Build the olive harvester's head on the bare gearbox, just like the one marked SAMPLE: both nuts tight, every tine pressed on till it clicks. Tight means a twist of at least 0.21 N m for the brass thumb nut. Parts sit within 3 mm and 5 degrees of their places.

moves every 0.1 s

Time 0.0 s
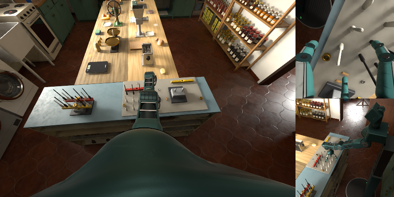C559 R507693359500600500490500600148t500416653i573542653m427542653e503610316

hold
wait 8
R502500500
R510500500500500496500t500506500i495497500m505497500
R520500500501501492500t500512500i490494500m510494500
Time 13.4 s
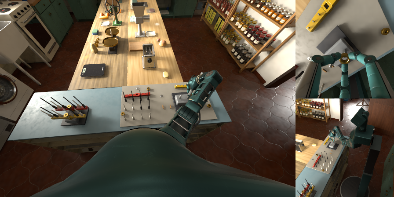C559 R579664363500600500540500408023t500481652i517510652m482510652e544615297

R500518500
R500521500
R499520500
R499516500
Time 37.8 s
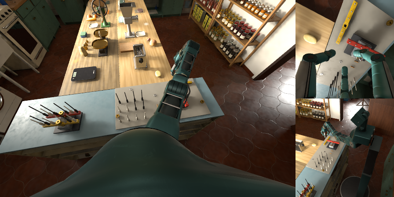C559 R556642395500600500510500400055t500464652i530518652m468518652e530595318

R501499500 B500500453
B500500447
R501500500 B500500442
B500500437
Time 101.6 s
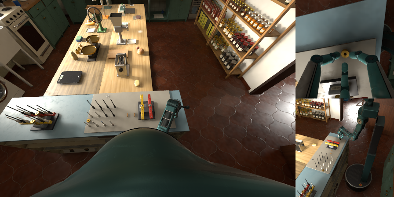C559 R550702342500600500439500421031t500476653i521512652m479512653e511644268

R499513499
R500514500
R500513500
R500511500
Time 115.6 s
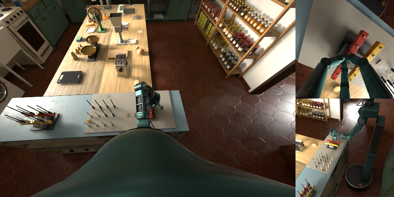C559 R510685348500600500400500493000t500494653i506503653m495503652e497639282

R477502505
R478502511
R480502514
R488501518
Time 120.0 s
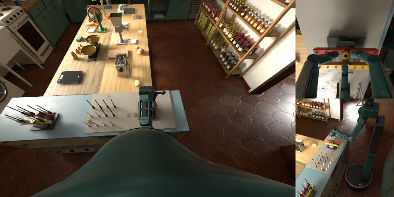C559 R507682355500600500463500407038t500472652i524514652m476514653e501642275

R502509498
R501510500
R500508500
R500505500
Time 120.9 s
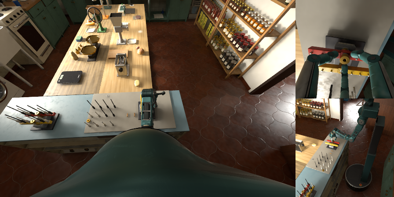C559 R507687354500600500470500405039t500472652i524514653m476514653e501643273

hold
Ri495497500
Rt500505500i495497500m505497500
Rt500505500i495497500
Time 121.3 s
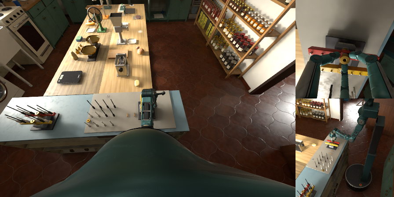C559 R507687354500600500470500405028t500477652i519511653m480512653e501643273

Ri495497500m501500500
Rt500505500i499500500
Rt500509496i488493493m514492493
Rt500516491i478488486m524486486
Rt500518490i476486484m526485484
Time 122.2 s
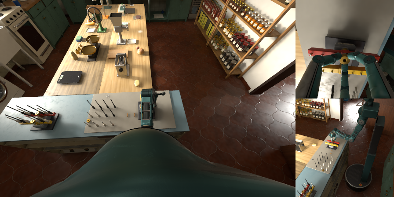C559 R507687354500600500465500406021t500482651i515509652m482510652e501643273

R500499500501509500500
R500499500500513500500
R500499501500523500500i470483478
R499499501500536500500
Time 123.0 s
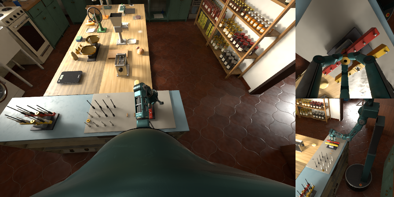C559 R508687354500600500404500474020t500485650i515509652m481511653e497639282

R498499502500537500500t500520489i469484478m534481476
R498499502500519499500i469484478
Ri468484477
Ri468484477m535481475
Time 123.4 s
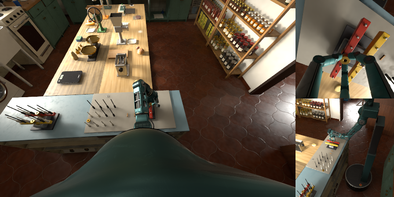C559 R508687354501600500400501498020t500483651i516509652m482510653e497636288

Rt500521487i468484477m534481475
R500500500500500500500i468484477m534481475
Ri468484477m534482475
Ri468484477m534482475
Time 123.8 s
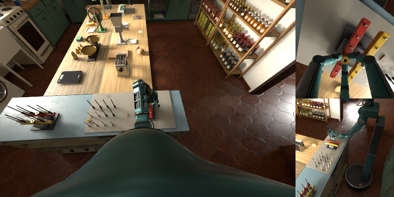C559 R508687354501600500400501498020t500483651i516509652m482510653e496636288

Ri468484477m534482475
Rt500513493i479490488m522488487
Rt500502499i496498499m504498499
Rt500499500i501500500m499500500
Rt500499500i501501500m499501500
Rt500499500m499501500
Rt500498499i501501499m498501499
Rt500492500i507504499m494503499
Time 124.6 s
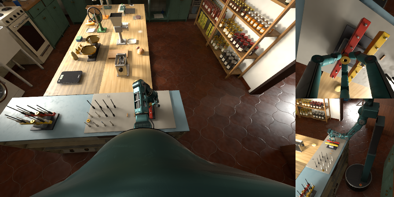C559 R508687354501600500400501498026t500480651i518511652m480512653e496636288

Rt500491501i508505500
Ri507504500m496502500
Ri503502500
hold
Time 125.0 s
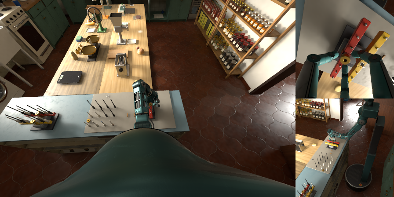C559 R508687354501600500400501498041t500472652i525515652m475515652e496636288

Ri499500500
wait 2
R499498501500497500500
R499496501500492501500
R499497501500475501500
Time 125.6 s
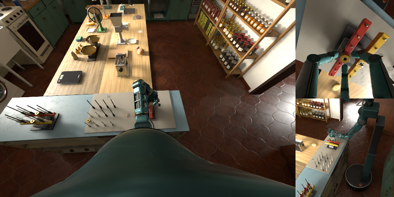C559 R507686354500600500401500488041t500472652i525514652m475515652e496636287

R500500500500458500500
R500500499500451500500
R500500499500449500500
R500500499501449500500
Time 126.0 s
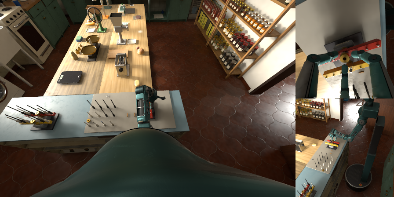C559 R507686354500600499434499425041t500472652i525514652m475515652e499641278

R501500500501452500500
R501501501501468500500
R501503500501484500500
R500502500500494500500
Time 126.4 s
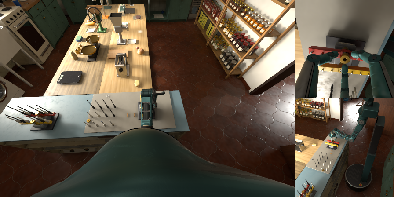C559 R507686354500600500470501405041t500472652i525514652m475515652e501643273

hold
hold
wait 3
R501501499
hold
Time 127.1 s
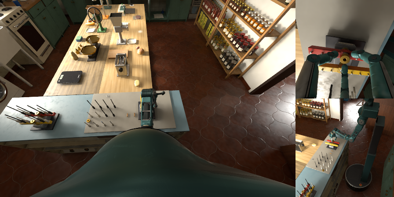C559 R507687354500600500470500405041t500472652i525514652m475515652e501643273

hold
hold
Rt500504500i497498500m504498500
hold
Rt500504500m504498500
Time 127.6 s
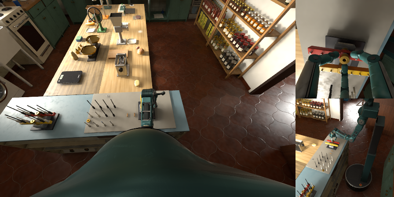C559 R507687354500600500470500405035t500475652i523513652m478513652e501643273

Rt500504500i497498500m504497500
Rt500504500i497498500m504498500
Rt500504500i497498500m504498500
Rt500504500i497498500m505497500
Rt500502501i497498501m500500499
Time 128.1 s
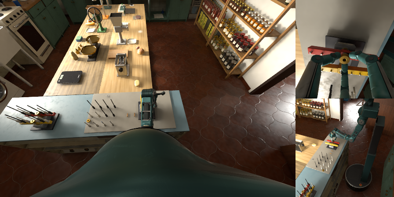C559 R507687354500600500470500405026t500479652i519511652m481511653e501643273

R500500500500501500500t500499500i497498500m500500499
R500500500500503500500i496498500
R500500500500505500500t500506498i495497498m506496498
R500500500500506500500t500516494i483490491m518489491
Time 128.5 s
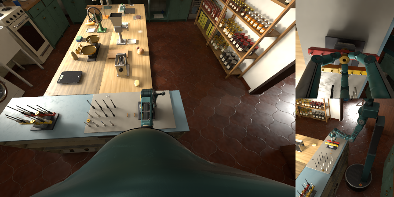C559 R507687354500600500467500406026t500478653i517510653m480511652e501643273

R500500500500509500500t500517493i482489489m520488490
R500500500500513500500t500518491i479488486m523487487
R500500500500515500500t500519490i478487485m524486485
R500499500500515500500t500521489i475486483m526485483
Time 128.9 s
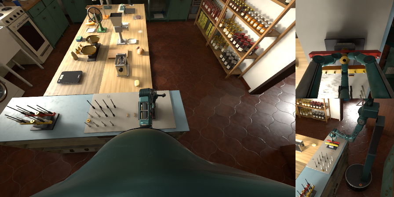C559 R507687354500600500450500413021t500482652i515509652m482510652e500642274

R500499500500511500500t500523487i473484480m529483480
Rt500525485i470483478m531482477
hold
R500499500500501500500
hold
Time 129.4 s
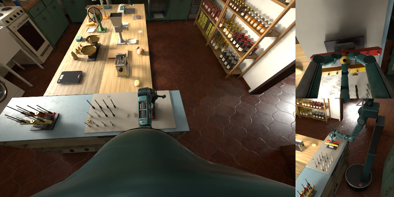C559 R507687354500600500443500418020t500482652i515509651m483510652e500642275

Rt500513494i484491491m517490491
Rt500499500i499500500m501500500
Ri501500500m499500500
Rt500499500i501501500m499501500
Rt500499499i501501499m499501499
Rt500498499i502501499m498501499
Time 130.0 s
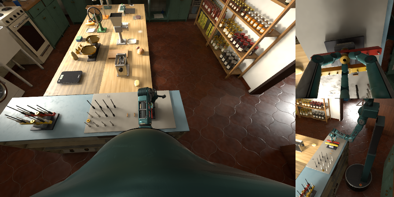C559 R507687354500600500442500418026t500479652i518510652m480512652e500642275

Rt500492500i507504500m494504500
hold
Rm496502501
hold
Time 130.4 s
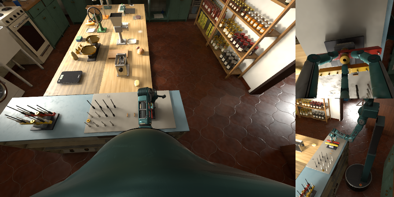C559 R507687354500600500442500418040t500472652i525514652m475515653e500642275

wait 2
R500499500t500502500i497499500m503498499
R500496500t500506498i492496497m508495497
R500488500t500502500i497498499m504498499
R500479500t500498501i502501501m499501501
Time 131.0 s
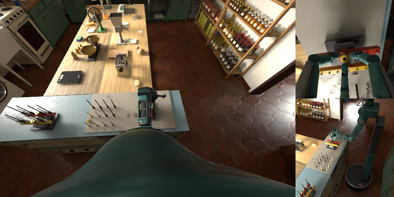C559 R507684354500600500442500418030t500476651i520511651m480512651e500642275

R499468502500498500500
R497460506500496500500
R493457512500495500500
R490457518499495500500
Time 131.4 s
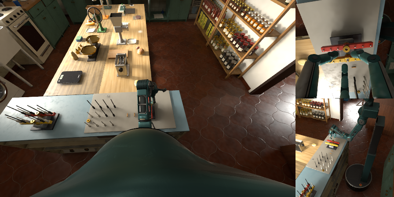C559 R506668357500600501446501416038t500472653i524514653m476514653e499639282

R486460525499494500500
R482465531500493500500
R479471535500493500500
R478476538500493500500
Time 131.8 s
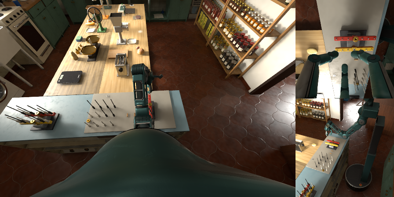C559 R499653369500600500454500411039t500472653i524514653m476514653e496630297

R477479540500494500500
R477481540500494500500
R479484536501495501500
R482487531501496501500
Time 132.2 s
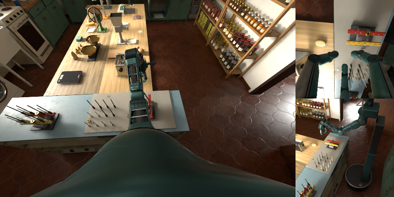C559 R489645386500600499463499407039t500472653i524514653m476514653e491616311

R487490524
R490492517501498500500
R495496509
hold
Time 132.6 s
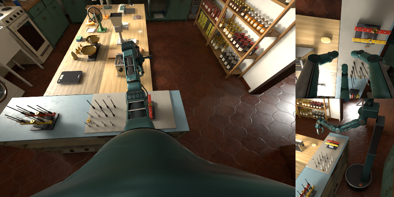C559 R485642393500600499465500406039t500472653i524514653m476514653e489608316

hold
hold
hold
B500500504
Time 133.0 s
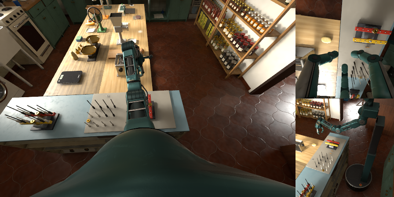C559 R485642394500600500465500406039t500472653i524514653m476514653e489608316

B500500510
B500500518
R499499500 B500500525
R498499500 B500500532
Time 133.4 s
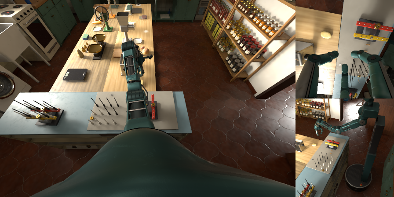C559 R485642394500600500465500406039t500472653i524514653m476514653e490608316

B500500538
B500500545
R499500499 B500500551
B500500557
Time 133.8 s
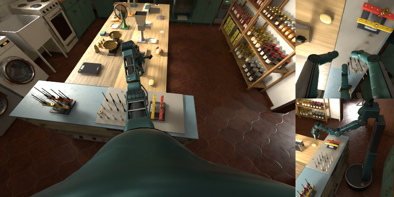C559 R484642393500600500465500406039t500472653i524514653m476514653e490608317

B500500562
R499500500 B500500566
B500500570
B500500574
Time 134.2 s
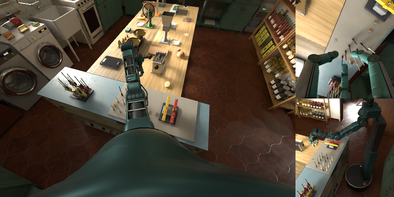C559 R484642394500600500465500406039t500472653i524514653m476514653e491608317

B500500579
B500500581
B500500583
B500500584
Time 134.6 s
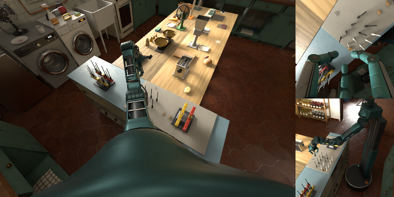C559 R484642394500600500465500406039t500472653i524514653m476514653e491608317

B500500585
B500500586
B500500584
B500500584
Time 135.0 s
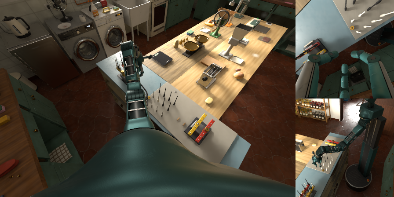C559 R484642394500600500465500406039t500472653i524514653m476514653e491608317

B500500582
B500500580
B500500576
B500500573
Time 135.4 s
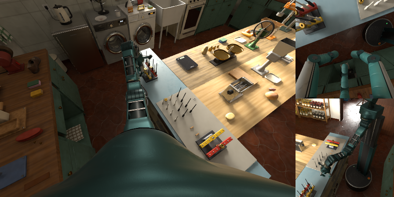C559 R484642394500600500465500406039t500472653i524514653m476514653e491608317

B500500569
B500500564
B500500560
B500500553
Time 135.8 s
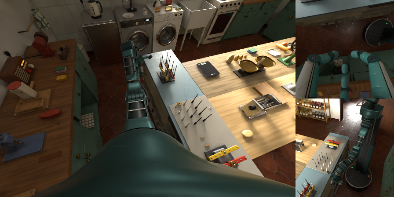C559 R484642394500600500465500406039t500472653i524514653m476514653e490608317

R501500500 B500500547
B500500542
B500500535
R501500500 B500500528
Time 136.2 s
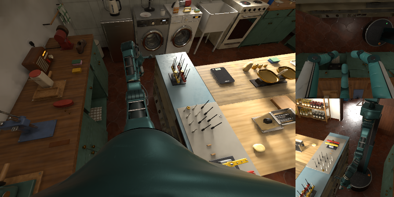C559 R484642394500600500465500406039t500472653i524514653m476514653e490608317

B500500521
B500500514
R502500500 B500500507
B504500502
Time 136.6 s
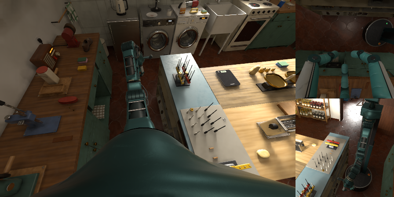C559 R485642394500600500465500406039t500472653i524514653m476514653e489608316

B512500500
B524500499
R499502504 B535500499
B545500499
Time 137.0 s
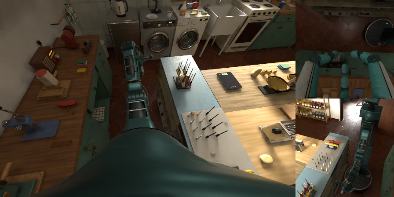C558 R485641394500600501465501406039t500472653i524514653m476514653e489608316

B553500500
B559500500
B564500500
B567500500
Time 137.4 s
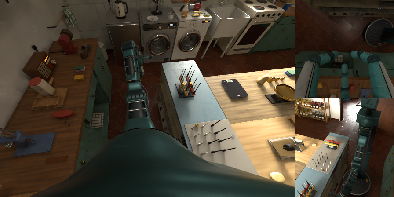C559 R485641394500600500465500406039t500472653i524514653m476514653e489608313

B567500500
B565500500
B561500500
B556500500
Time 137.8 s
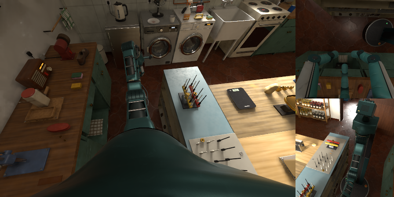C559 R485642393500600500465500406039t500472653i524514653m476514653e489608312

B548500500
B539500500
B529500500
B518500500
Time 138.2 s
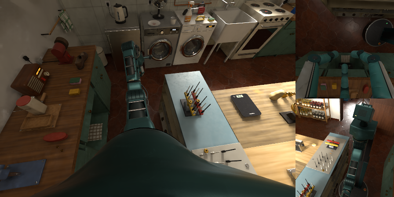C559 R485642393500600500465500406039t500472653i524514653m476514653e489608314

hold
B501500496
B499500490
B500500483
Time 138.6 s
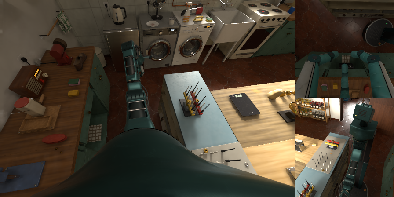C558 R485641394500600500465500406039t500472653i524514653m476514653e488608317

B500500476
R501502503 B500500469
R502501502 B500500463
B500500458
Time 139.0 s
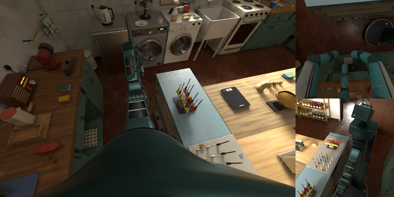C559 R485642393500600500465500406039t500472653i524514653m476514653e488608315

B500500452
B500500446
B500500441
R501501501500501500500 B500500436
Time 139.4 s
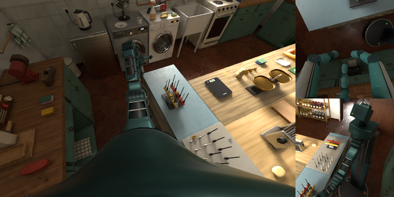C559 R485641394500600500465500406039t500472653i524514653m476514653e487608316

B500500432
B500500428
B500500425
B500500422
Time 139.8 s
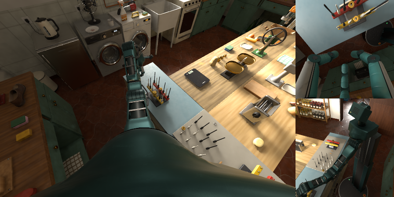C559 R485642394500600500464500407039t500472653i524514653m476514653e486608316

B500500419
B500500417
B500500416
B500500415
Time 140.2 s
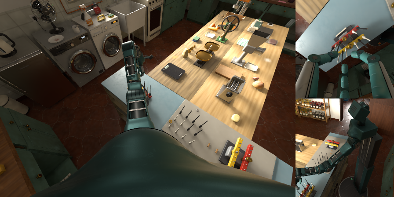C559 R485642394500600500465500407039t500472653i524514653m476514653e486608316

B500500413
B500500414
B500500415
B500500417
